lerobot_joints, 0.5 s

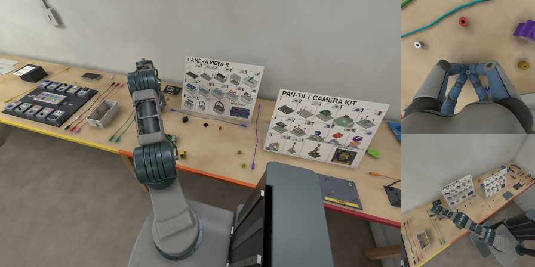R joints 52 8 58 58 0 64 90, 415 -578 18, 0 0 -100, -87 -49 0, 12, tips 0 -16 157, 15 0 157, 0 15 157, -15 0 157. Torso joints 553. Base. Head -74 50. Camera -40 89 720, 17 -62 -77, -96 -27 0
{"j1.pos": 52.3, "j2.pos": 8.2, "j3.pos": 58.0, "j4.pos": 58.1, "j5.pos": -0.1, "j6.pos": 64.0, "j7.pos": 90.1, "grip.pos": 7, "thumb_x.pos": 0.0, "thumb_y.pos": -15.6, "thumb_z.pos": 157.2, "index_x.pos": 15.3, "index_y.pos": 0.0, "index_z.pos": 157.2, "middle_x.pos": 0.0, "middle_y.pos": 15.0, "middle_z.pos": 157.3, "ring_x.pos": -14.9, "ring_y.pos": 0.0, "ring_z.pos": 157.4, "t1.pos": 552.6, "forward.pos": 0.0, "left.pos": 0.0, "turn_left.pos": 0.0, "pan.pos": -74.4, "tilt.pos": 50.3}

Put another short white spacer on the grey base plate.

{"j1.pos": 52.3, "j2.pos": 8.2, "j3.pos": 58.2, "j4.pos": 58.1, "j5.pos": -0.3, "j6.pos": 63.8, "j7.pos": 90.2, "grip.pos": 0, "thumb_x.pos": 0.0, "thumb_y.pos": -9.7, "thumb_z.pos": 154.9, "index_x.pos": 6.0, "index_y.pos": 0.0, "index_z.pos": 153.1, "middle_x.pos": 0.0, "middle_y.pos": 5.8, "middle_z.pos": 153.2, "ring_x.pos": -5.7, "ring_y.pos": 0.0, "ring_z.pos": 153.3, "t1.pos": 552.4, "forward.pos": 0.0, "left.pos": 0.0, "turn_left.pos": 0.0, "pan.pos": -74.4, "tilt.pos": 50.3}
